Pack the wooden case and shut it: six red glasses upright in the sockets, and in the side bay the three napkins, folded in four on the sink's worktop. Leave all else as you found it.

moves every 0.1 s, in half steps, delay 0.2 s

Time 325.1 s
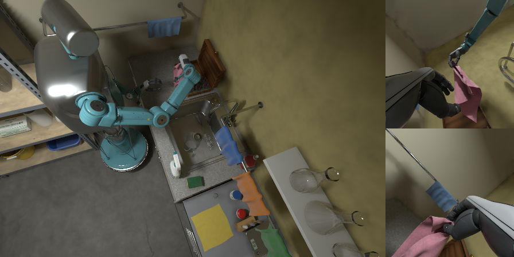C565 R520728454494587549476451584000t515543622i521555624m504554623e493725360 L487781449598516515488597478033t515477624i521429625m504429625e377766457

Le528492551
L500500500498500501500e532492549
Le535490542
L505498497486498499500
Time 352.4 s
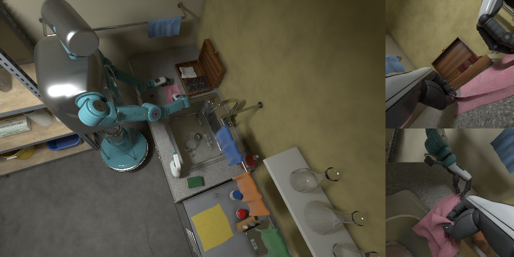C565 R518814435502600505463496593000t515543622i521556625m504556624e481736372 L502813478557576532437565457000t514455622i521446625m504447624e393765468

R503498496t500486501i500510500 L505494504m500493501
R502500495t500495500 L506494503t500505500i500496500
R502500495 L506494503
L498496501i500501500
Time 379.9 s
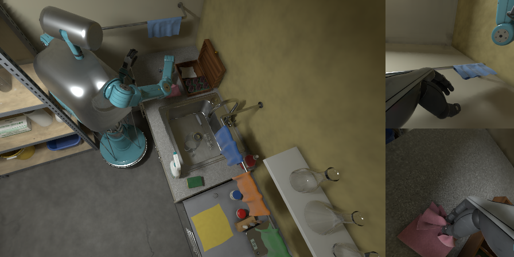C565 R507811475529574439479567571000t515539625i522551626m504548625e493749418 L441772505543511590495599490033t515477624i521429625m504429625e347781458

R502496495t500487500i499516501m500518501
R502496495t501484501i499520500m500517501
R501496497t500490501i499509499m500509501
R501496497t500497500i500502499m500503500
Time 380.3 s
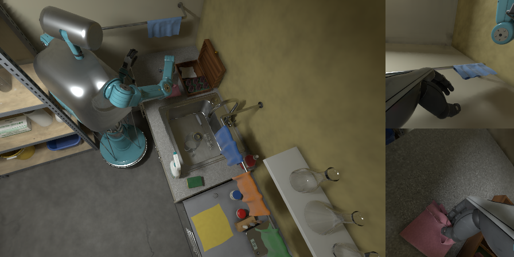C565 R507810474529574439479567571015t515532624i522563627m504562625e494749417 L441772505543511590495599490033t515477624i521429625m504429625e347781458

R500496496i500498499
R502496495
R502496495
R500498500
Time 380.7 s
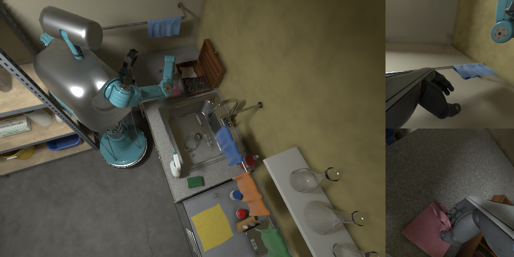C565 R508810473529574439479567571027t515526624i521568625m504568625e495749417 L441772505543511590495599490033t515477624i521429625m504429625e347781458

R497500504
R497498511
R494498515
R491496521
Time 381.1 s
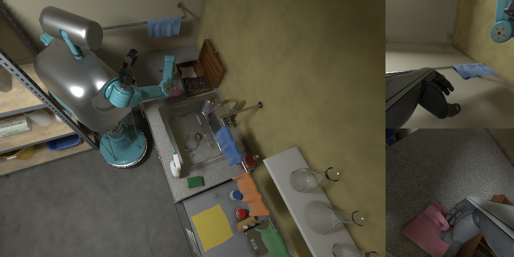C565 R507809473529574439479567571026t515526624i521568625m504568625e495749416 L441772505543511590495599490033t515477624i521429625m504429625e347781458

R489494525
R489490526
R489486526
R491482525
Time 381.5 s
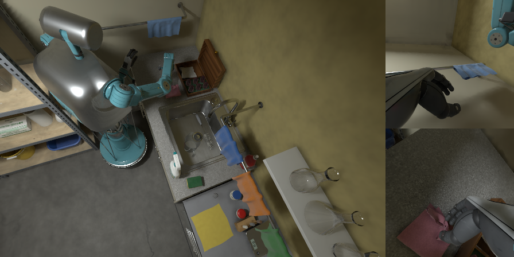C565 R506808478529574439479567571026t515526624i521568625m504568625e492747421 L441772505543511590495599490033t515477624i521429625m504429625e347781458

R492478523
R494476517
R495478512
R496486505
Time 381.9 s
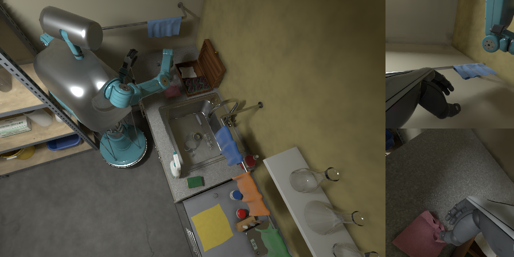C565 R504804483529574439479567571026t515526624i521568625m504568625e490744426 L441772505543511590495599490033t515477624i521429625m504429625e347781458

R498496501
hold
hold
hold
hold
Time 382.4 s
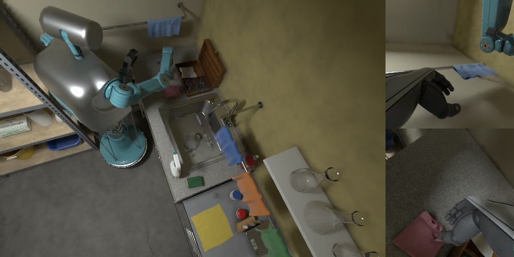C565 R503802484529574439479567571026t515526624i521568625m504568625e489742427 L441772505543511590495599490033t515477624i521429625m504429625e347781458

hold
R501498497505502502500t500499500
R503494494509502504500t500498500i500502500m500502500
R506490490516502507500
R505488488521504509500t500498500i500503500m500503500
R506488485526506511500t500497500i500503500m500503500
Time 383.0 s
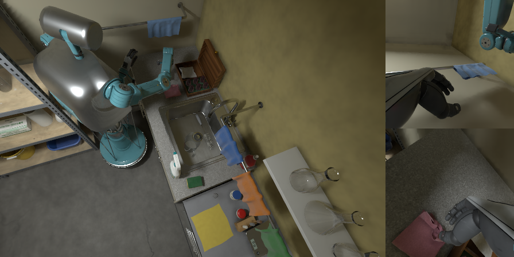C565 R504801483527577442478563574028t515525624i521568625m504568625e491744425 L441772506543511590495599490033t515477624i521429625m504429625e347781458

R507486484529506511500
R508484482529506511500t500496500i500503500m500503500
R508486482529506511500t500498500
R507490484529506511500t500497500i500503500m500503500
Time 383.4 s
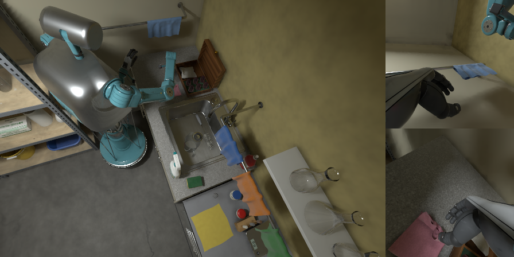C565 R504799481519589458477546586034t515522624i521572625m504572625e498749412 L441772505543511590495599490033t515477624i521429625m504429625e346781458

R507496484531506510500
R506500483531504510500t500497500i500502500m500502500
R506504483530504509500i500502500m500502500
R506506485530506509500
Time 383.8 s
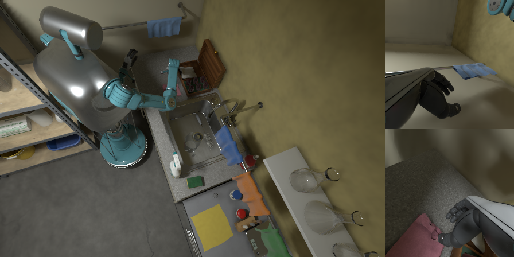C565 R506797478511597478478524595040t515520624i521575625m504575625e502754398 L441772506543511590495599490033t515477624i521429625m504429625e346781458

R506506485532506508500t500498500
R505506484532504508500i500501500m500501500
R506506483532504508500i500501500m500501500
R506508483532504508500
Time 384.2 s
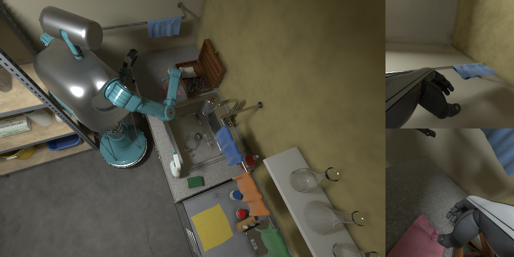C565 R507798476505600501481500598044t515518624i521576625m504576625e501759384 L441772506543511590495599490033t515477624i521429625m504429625e346781458

R505508484530506509500t501498500i500502500m500502500e489510442
R505508484530506509500
R506508485532506508500i500502500
R504510486532504508500t500499500
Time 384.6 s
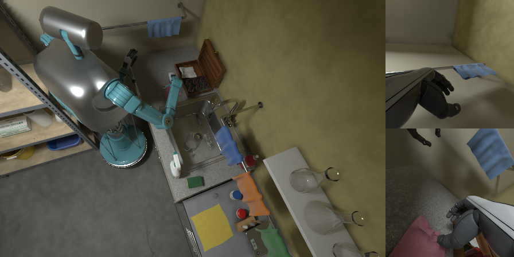C565 R507799473499597523485477596047t515516624i521578625m504578626e499762371 L441772505543511590495599490033t515477624i521429625m504429625e346781458

R506512485531504506500
R504516486530506504500
R503520489527506503500
R503522494523504504500
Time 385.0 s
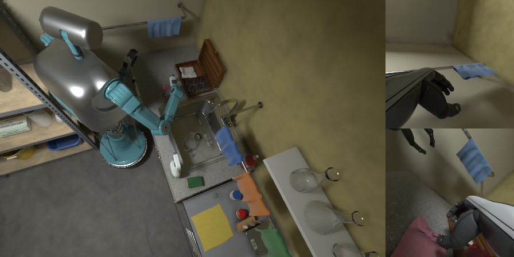C565 R508801471496589545490455589049t515515624i521579625m504579626e495764361 L441772505543511590495599490033t515477624i521429625m504429625e346781458

R502520495520504503500
R501516497514504501500
R501512497509502500500
R501506497506500499500
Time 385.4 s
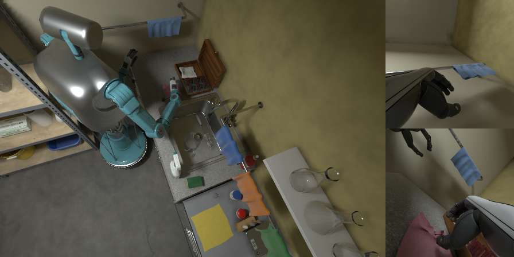C565 R509805470495581559494441581049t515515624i521579625m504579626e487768358 L441772506543511590495599490033t515477624i521429625m504429625e346781458

hold
R498502501
hold
hold
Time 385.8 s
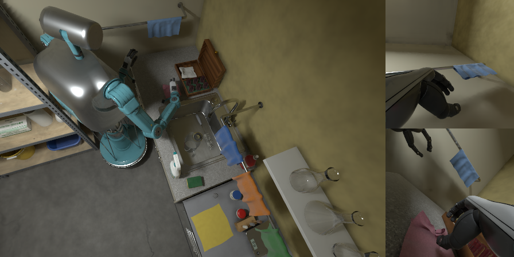C565 R509806469496579562494438578049t515515624i521579625m504579626e483771359 L441772505543511590495599490033t515477624i521429625m504429625e347781458

R501502506499500503500
R503504514
R505508522
R506508527
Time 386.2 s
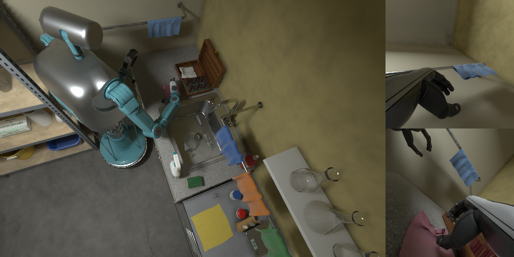C565 R509806470495579561495438579049t515515624i521579625m504579626e483771360 L441772505543511590495599490033t515477624i521429625m504429625e347781458

R506506527
R508502527
R510500526
R510498526
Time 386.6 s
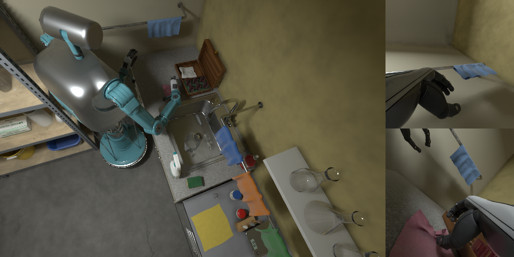C565 R510808476495579561495439579049t515515624i521579625m504579626e484772365 L441772505543511590495599490033t515477624i521429625m504429625e347781458

R510496526
R509494525
R510494522
R510496522
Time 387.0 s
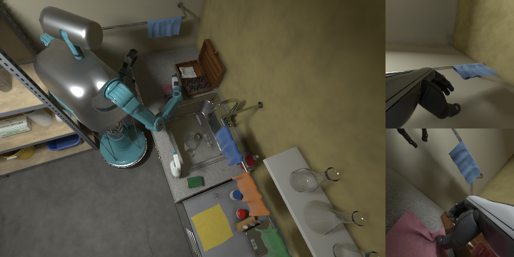C565 R513807482495579561495439579049t515515624i521579625m504579626e485772371 L441772505543511590495599490033t515477624i521429625m504429625e347781458

R509502520
R508504518
R507506512
R506510506
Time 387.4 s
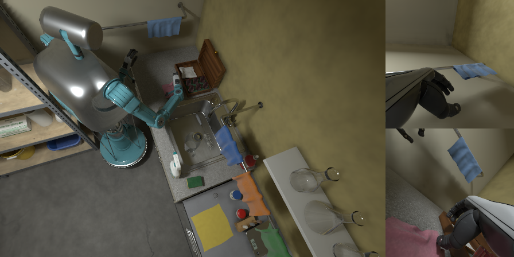C565 R514807486495579561495439579049t515515624i521579625m504579626e486771377 L441772505543511590495599490033t515477624i521429625m504429625e347781458

R504512503
R501512502
R500508500
R500506500
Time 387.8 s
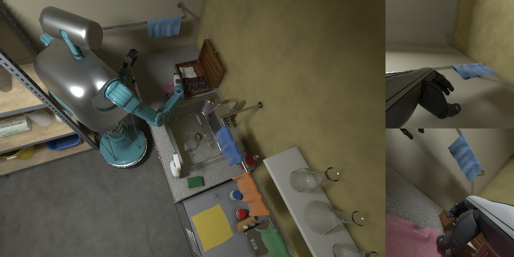C565 R515809487495579561495439579049t515515624i521579625m504579626e486771380 L441772505543511590495599490033t515477624i521429625m504429625e347781458

hold
R500500500
R500494500
R500488500
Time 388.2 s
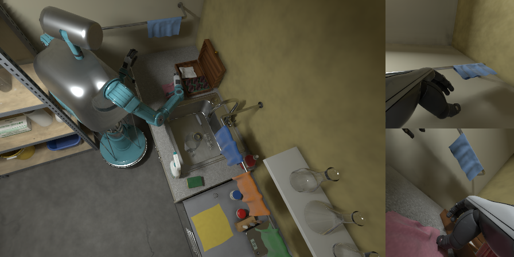C565 R515810487495579561495438579049t515515624i521579625m504579626e485772381 L441772505543511590495599490033t515477624i521429625m504429625e347781458

R501480497e515492485
R502474495
R500470491
R498470488
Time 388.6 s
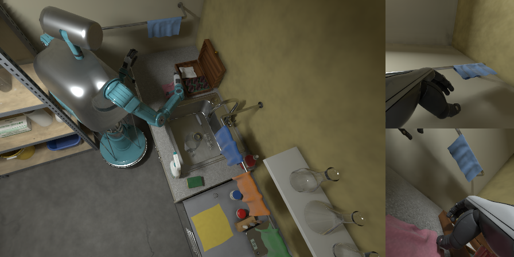C565 R515807487495579561495439579049t515515624i521579625m504579626e487771379 L441772506543511590495599490033t515477624i521429625m504429625e347781458

R497482490
R498494497
hold
hold
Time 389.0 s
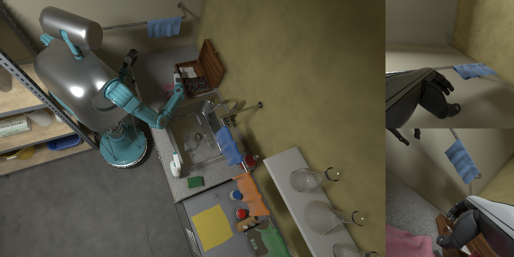C565 R515802485495579561495439579049t515515624i521579625m504579626e489769374 L441772505543511590495599490033t515477624i521429625m504429625e347781458

hold
R501498497496498500500
R501498493490496499500i500499500
R499498489486496496500
R498498488482494496500t500501500m500499500
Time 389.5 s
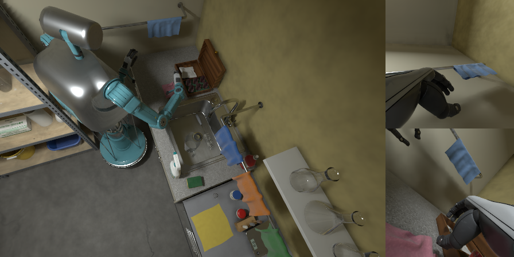C565 R515802485495580559494440580049t515515624i521579625m504579626e490769374 L441772505543511590495599490033t515477624i521429625m504429625e347781458

R497496486478492498500
R497496483476490497500
R497496483475490496500i500499500
R497498483475490496500i500499500
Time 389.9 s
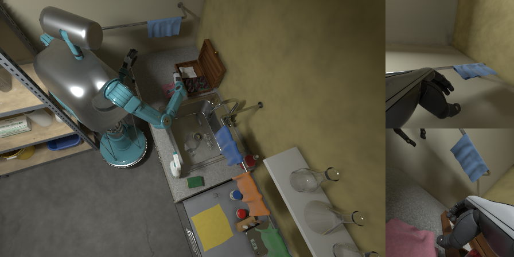C565 R515802482494588548489452587048t515516624i521578625m504578626e496764372 L441772505543511590495599490033t515477624i521429625m504429625e347781458

R497498481475492496500t500505500i500497500m500498500
R496500480475492496500t500502500i500498500
R496502477475492496500t500507499i500496499m500497499
R498506476476492495500t499500500i500499500m500499500
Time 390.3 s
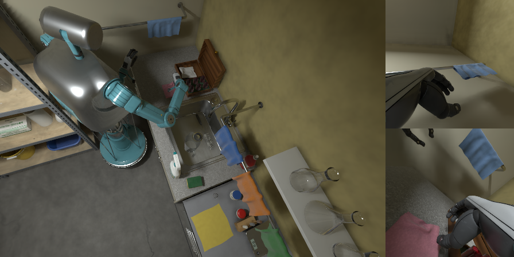C565 R514802477495595530482469593044t515518624i521577625m504577626e502759373 L441772505543511590495599490033t515477624i521429625m504429625e347781458

R499508473476492493500t500499500
R498510471474492494500t500498500
R496510472474494494500m500499500
R496510472476494493500
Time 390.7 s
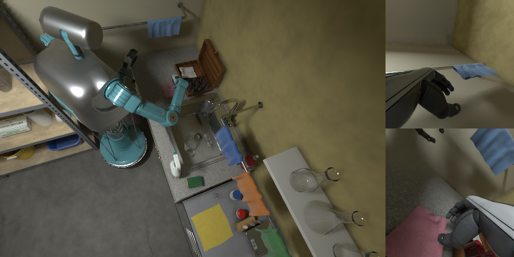C565 R514803471498599512475488596041t515519624i521575625m504576625e505755373 L441772505543511590495599490033t515477624i521429625m504429625e347781458

R497512474476494495500t500505500i500497500m500498500
R497516479478494494500t500501500i500499500
R498518485481494495500t500507499i500496499m500497499
R499520489485496497500t500499500i500501500m501500500
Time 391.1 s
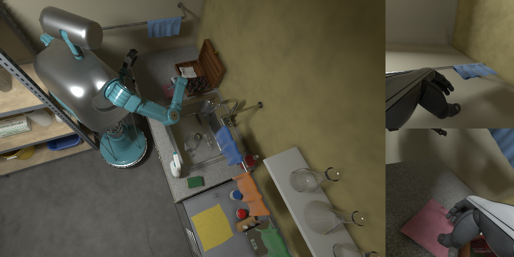C565 R513806464502600495471506596039t515520624i521574625m504574625e507753375 L441772505543511590495599490033t515477624i521429625m504429625e347781458

R500518496489496497500i500501500m500501500
R499516498492498498500
R501516497
R501516497
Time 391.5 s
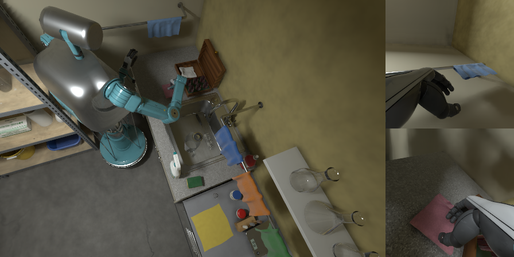C565 R513810462505599485468516593037t515521624i521574625m504574625e507753378 L441772505543511590495599490033t515477624i521429625m504429625e347781458

R501514497
R503510496t500499500
R502506492
R503502489
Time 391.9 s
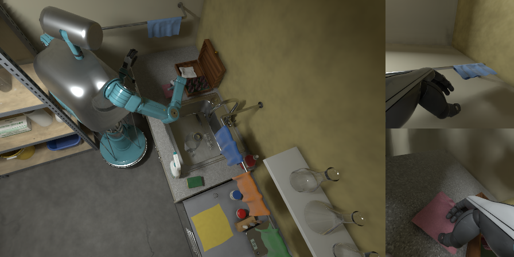C565 R513813462506598484468517593038t515521624i521574625m504574625e507753379 L441772505543511590495599490033t515477624i521429625m504429625e347781458

R504500486
R506500485
R506500485
R505500488
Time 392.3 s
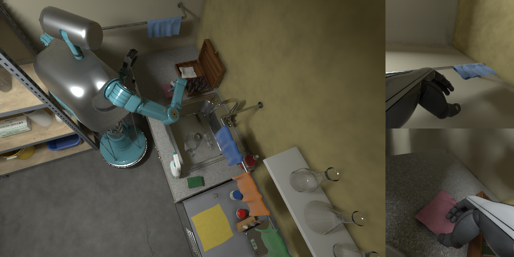C565 R514813459506598484468517593039t515520624i521574625m504574625e507753377 L441772505543511590495599490033t515477624i521429625m504429625e347781458

R503500489
R504500491
hold
hold
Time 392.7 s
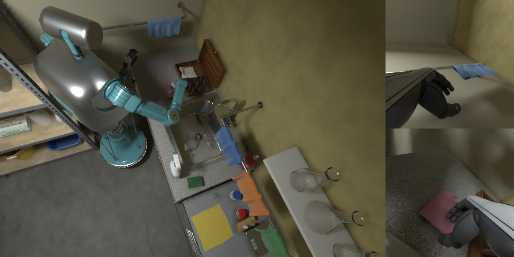C565 R515813456506598484468517593039t515520624i521574625m504574625e507753374 L441772505543511590495599490033t515477624i521429625m504429625e347781458

R500500500
hold
Rt500498500i500502500m500502500
R497496499508496502500
R494494501515494506500
R490496503520496507500
